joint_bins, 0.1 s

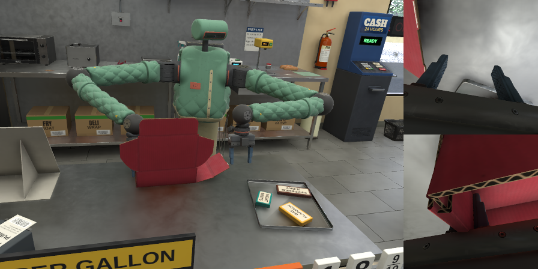R joints 92 50 -103 102 70 -58 44, 871 -251 822, 44 11 -89, -25 97 0, 9. L joints 84 47 -87 112 73 -87 80, 758 193 857, 21 5 -98, -26 97 0, 74. Torso joints 559. Base. Camera 1923 1 1445, -93 1 -38, -2 100 6

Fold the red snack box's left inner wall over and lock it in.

128 128 128 128 128 128 128 21 128 128 128 128 128 128 128 172 128 128 128 128
